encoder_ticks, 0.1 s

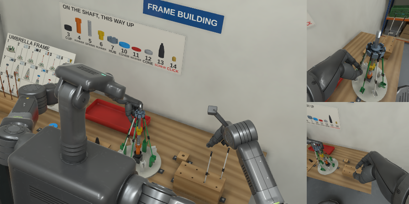R joints 45 74 -15 129 83 -75 62, 409 -252 381, 4 50 -87, 100 -9 0, 5, tips 15 33 124, 15 61 126, 6 43 74, -10 40 66, -22 39 60. L joints 77 34 -81 63 116 -54 -14, 584 110 182, -32 -38 -87, -78 63 1, 0, tips 15 -36 125, 17 -51 125, 6 -45 64, -10 -43 57, -22 -41 52. Torso joints 276. Base. Camera -572 -457 1247, 74 32 -59, 44 -90 6
2555,2885,1876,3512,2989,1193,2753,5,15,33,124,15,61,126,6,43,74,-10,40,66,-22,39,60,2926,2432,1128,2768,3362,1433,1890,0,15,-36,125,17,-51,125,6,-45,64,-10,-43,57,-22,-41,52,276,0,0,2048

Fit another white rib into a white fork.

2554,2885,1876,3512,2989,1193,2753,5,15,32,124,15,61,126,6,43,74,-10,40,65,-21,39,59,2920,2431,1130,2762,3362,1434,1881,0,17,-46,122,17,-49,123,6,-45,64,-10,-43,57,-21,-41,52,276,0,0,2048
